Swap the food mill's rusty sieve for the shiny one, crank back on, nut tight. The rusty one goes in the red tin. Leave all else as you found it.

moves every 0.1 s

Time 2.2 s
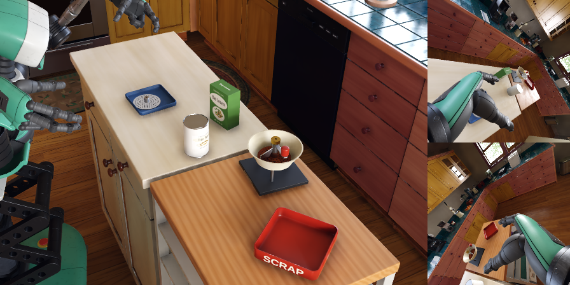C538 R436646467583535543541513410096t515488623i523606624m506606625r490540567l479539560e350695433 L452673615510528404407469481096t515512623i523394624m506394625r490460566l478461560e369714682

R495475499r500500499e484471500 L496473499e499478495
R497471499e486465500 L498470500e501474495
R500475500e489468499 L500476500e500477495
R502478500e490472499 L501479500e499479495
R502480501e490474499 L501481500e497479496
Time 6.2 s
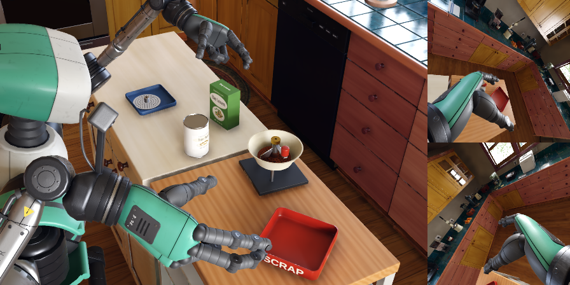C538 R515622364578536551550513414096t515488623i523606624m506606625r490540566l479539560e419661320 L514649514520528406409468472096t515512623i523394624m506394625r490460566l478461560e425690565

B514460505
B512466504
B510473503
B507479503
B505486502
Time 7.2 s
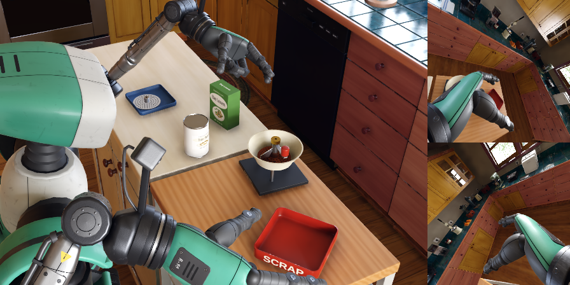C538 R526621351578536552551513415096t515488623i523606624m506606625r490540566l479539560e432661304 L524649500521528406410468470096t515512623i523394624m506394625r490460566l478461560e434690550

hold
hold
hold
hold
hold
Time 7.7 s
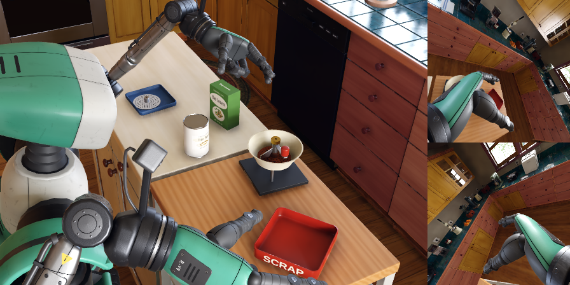C538 R527622351578536552551513415096t515488623i523606624m506606625r490540566l479539560e432661304 L524649500521528406410468470096t515512623i523394624m506394625r490460566l478461560e434690550

hold
R505500507497497499500t500504501i500493501m500496500 L503504501504503499500t500496501i500507501m500504500
R511500516494494499500t500510501i500487501m500490500 L506509503509506498500t500490501i500513501m500510500
R519501527491490498500t500511501i501486501m500488500 L509513505513508497500t500489501i501514501m500512500
R525502534490487497500t500513500i501488500m500488500 L511515506515509496500t500487500i501512500m500512500
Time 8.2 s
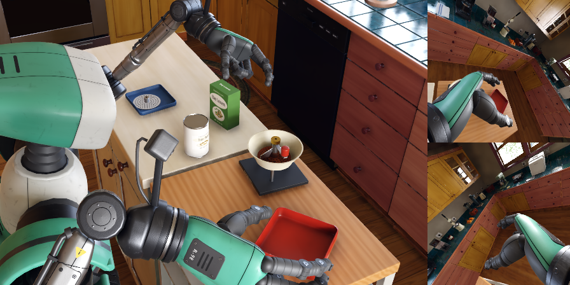C538 R531622357574539555558506419083t515497624i523593626m506597625r490540566l479539560e437659303 L526652501515537409407474474084t515503624i523407626m506403625r490460566l478461560e437690549

R526505539489486496500t500512500i500489500m500488500 L511516506515510496500t500488500i500511500m500512500
R524507541489485496500t500513500i500489500m500488500 L511516506515510496500t500487500i500511500m500512500
R522510542490484496500t500513500i500490500m500488500 L510516506516510496500t500487500i500510500m500512500
R521512541491484495500t500505500i500495500m500494500 L510516505516510495500t500495500i500505500m500505500
R519517541491484495500t500503500i500497500m500495500 L510516505516510495500t500497500i500503500m500505500
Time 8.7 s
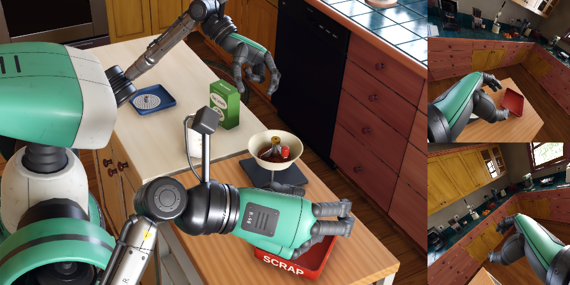C538 R543627378560545566577487438049t515514624i524578626m506580625r490540566l479539560e458658303 L531662505503561421402487486050t515486624i524422626m506420625r490460566l478461560e444689547

R518521541490485496500t500503500m500496500 L510516505516510496500t500497500m500504500
R516527538489485496500t500508499i500495499m500496499r500500499l500500499 L510516505516509496500t500492499i500505499m500505499r500499499l500500499
R515531535489485496500t500501500i500499500m500498500r500501500l500500499 L510516505516509496500t500499500i500501500m501502500r500499500
R513534531487487497500t500506499i500497499m500496499 L509516504515510495500t500494499i500503499m500503499r500500499
R513534527486488498500t500498500i500502500m500500501l500500501 L509516504516510495500t500502500i500498500m500499500r500500501
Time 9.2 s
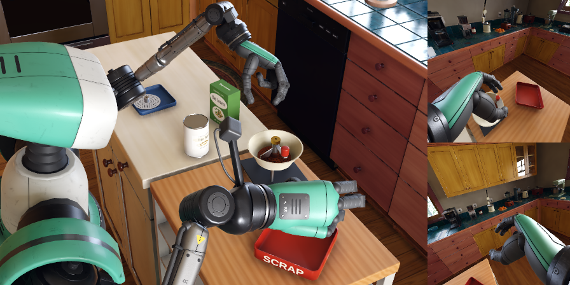C538 R551641398546556569589471464041t515519624i524575625m506575625r490540566l479539559e475665306 L536671508496581441400497502041t515481624i524425625m506425625r490460566l478461559e450687545

R514532525486489498500m500501500 L510517504516510496500
R516527526486489497500e533522516 L510516504516510496500
R519521530486488496500e540525524 L509517504515510496500
R522516536486488495500e543523530 L509517504515510495500r500500499
R523516540488488496500r500499500 L509517505516510495500
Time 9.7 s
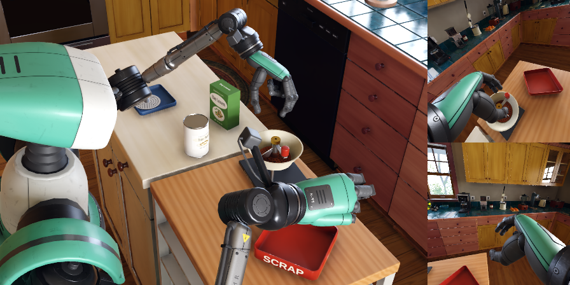C538 R560656413535571561592461493044t515517624i524576625m506576625r490541566l479539560e494677317 L541681511494594467402501520044t515483624i524424625m506424625r490460567l478461559e454686543

R522518541489488496500 L509517505516510496500
R520522541489488496500 L508517504516510496500
R518525540489488495500 L508516503515510495500
R515528540489489495500 L507514503513509496500
R511529540489489494500 L506512503511507497500
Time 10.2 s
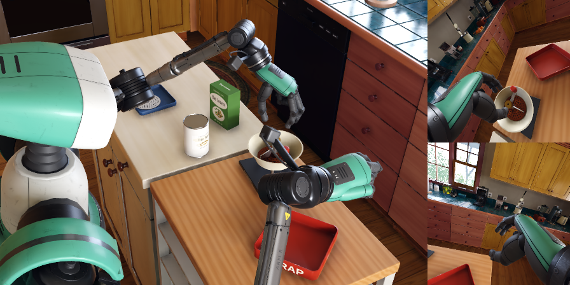C538 R570669435528581551587456522044t515517624i524576625m506576625r490540566l479539560e509684334 L546690514498600494407501538044t515483624i524424625m506424625r490460566l478461559e456687542

R507528539488489493500 L503507502507504498500
R504527536488489492500e512503523
R501525535488489491500
R499524534488489491500
R497523533488490491500
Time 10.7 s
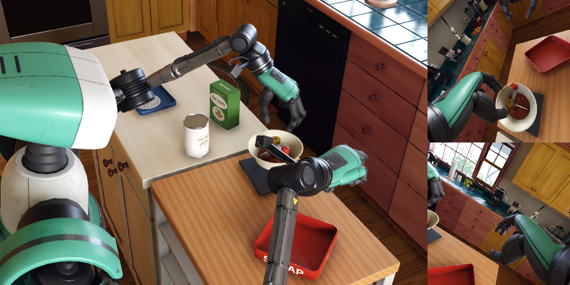C538 R572683454531587537573453549044t515517624i524576625m506576625r490540566l479539560e516687348 L547692515500600500409500541044t515483624i524424625m506424625r490460566l478461559e456687542

R496521530489490491500
R496516525491492492500
R497511517494494494500
R498506509497497496500
hold
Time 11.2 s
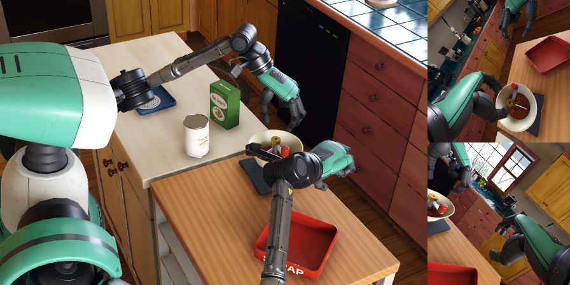C538 R570691465538588528560453565044t515517624i524576625m506576625r490540566l479539560e518688356 L547692515500600500409500541044t515483624i524424625m506424625r490460566l478461559e456687542

hold
hold
hold
L500501500500519500500
L500502501500538501500
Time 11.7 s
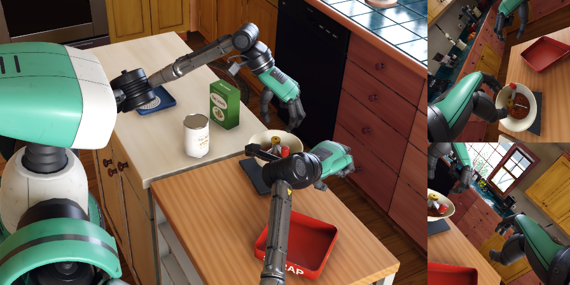C538 R570691465538588528560453565044t515517624i524576625m506576625r490540566l479539560e518688356 L547692515500600500417500556044t515483624i524424625m506424625r490460566l478461559e457687541

L500502501500548501500
L500502500500549501500
L500502499500549500500
R499499500 L499502499500547500500
L499501500501537500500e524474479
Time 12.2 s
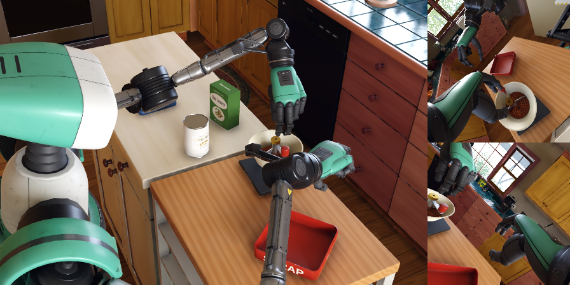C538 R570691466538588528560453565044t515517624i524576625m506576625r490540566l479539560e518688356 L546693515500600499488501599044t515483624i524424625m506424625r490460566l478461559e472679531

L499501500501527500500
L499500501501522500500e513476487
L500502499500522501500e511471485
L500502501500517501500e507473488
L499505501500508500500
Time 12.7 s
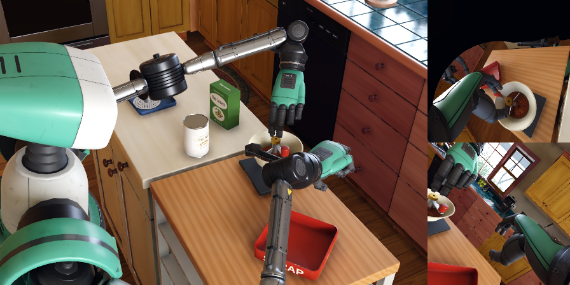C538 R570691465538588528560453565044t515517624i524576625m506576625r490540566l479539560e518688356 L546694515500600500524500597044t515483624i524424625m506424625r490460566l478461559e478666523

L498510502
L498515501
L499517501500500500500t500495500i500504500m500504500
L499515500
L499513500i500504500m500504500
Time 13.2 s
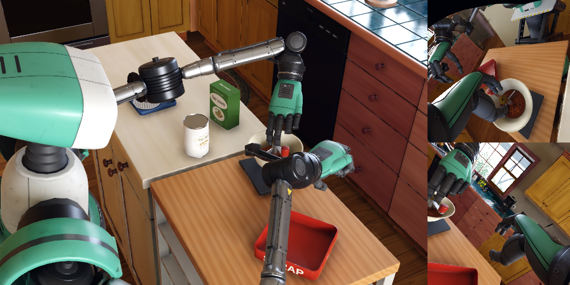C538 R570691466538588528560453565044t515517624i524576625m506576625r490540566l479539560e518688356 L546701515500600500525500597037t515479624i524427625m506427625r490460566l478461559e477670525

L499510500i500501500m500501500
L500507500t501489498i499505499m500505499r500500498l501500499
L500504500500499500500t500498500i500503500m500503500r500500501l501500500
Lt500494501i500508501m500508501r500500501
L500499500t499497501i500505501m500505501l500500501
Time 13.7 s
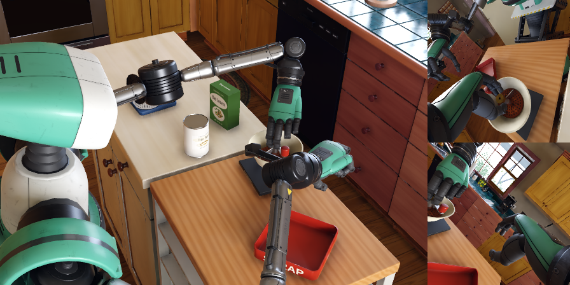C538 R570691466538588528560453565044t515517624i524576625m506576625r490540566l479539560e518688356 L546704516500600500524500597024t516473624i524434626m506433625r490460566l479461559e476672526

Lt501485496i499506498m500507497r500500498l500500499
Lt499500500i500503500m500502500r499500500l500500501
Lt500499500i500501500
Lt501486496i499507498m500507498r500500499l500500499
Lt503470488i498514495m500514494r500500497l500500497
Lt504464483i498517494m499516492l501500497
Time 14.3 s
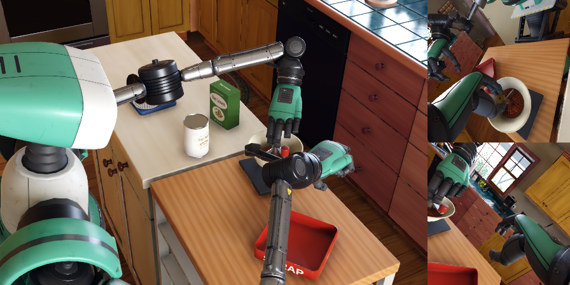C538 R570691466538588528560453565044t515517624i524576625m506576625r490540566l479539560e518688356 L546704516500600500524500597015t516468624i523439624m506438625r490460564l479461558e476671526

Li498516494m499516492r500500497l501499497
L500500499500489500500t504463481i497518493m499519491r500500497
L500501499500468499500t504463481l500500498e470511533
L500501499500450499500r500500497l500500498
L499502500500443499500t503462480l500500498
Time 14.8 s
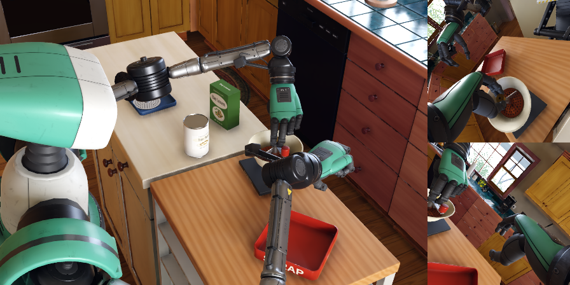C538 R570691466538588529560453565044t515517624i524576625m506576625r490540566l479539560e518688356 L546704516500600501484499599014t517468624i523440625m508438624r490460560l479460554e466675536

L500502500500442499500i498518492r500499497l500499498
L500502499500443498500e454499527
L499501499499444498500t503467484i498515494m498516492r500499498l500499498
L499501499499444499500t502472488i497510496m498513494r500499498
L500501499499444499500t503478491i497507497m498511495l500499499
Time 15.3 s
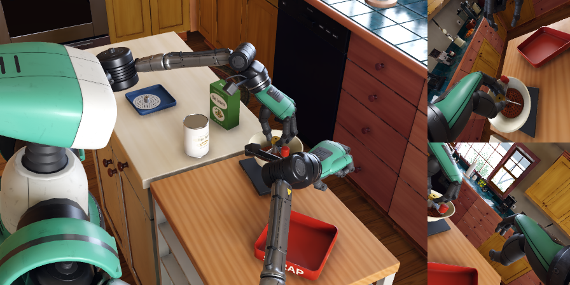C538 R570691466538588528560453565044t515517624i524576625m506576625r490540566l479539560e518688356 L546704515499600500408500538014t515467623i524441624m507437625r490459557l478459551e446675549

L500500499500444499500t503480493i498507498m498511496r500499499
L500500500500443500500t503481493r500498499
L500500500500442500500t503479492i499511496m499514494e525494489
L501500500501442500500t503478492i498512496
L500499500501442500500t503475490i498513495m500515493
